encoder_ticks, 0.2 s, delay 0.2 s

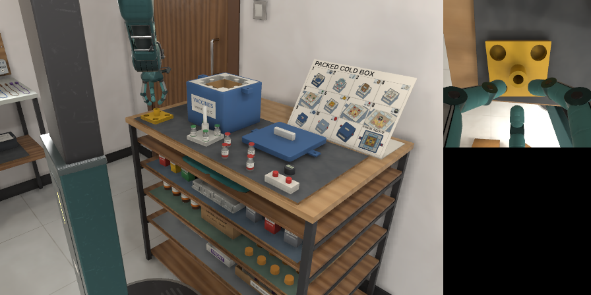R joints -63 34 58 9 -53 166, 325 499 954, 0 0 -100, -28 -96 0, 32, tips 0 -24 152, 21 12 152, -21 12 153. Torso joints 839. Base. Camera -250 -881 1438, 50 75 -44, 83 -56 0
1331,2436,2713,2147,1442,3940,32,0,-24,152,21,12,152,-21,12,153,839,0,0,2048

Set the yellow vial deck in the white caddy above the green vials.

1332,2438,2707,2150,1444,3937,32,0,-24,153,21,12,152,-21,12,152,839,15,0,2048
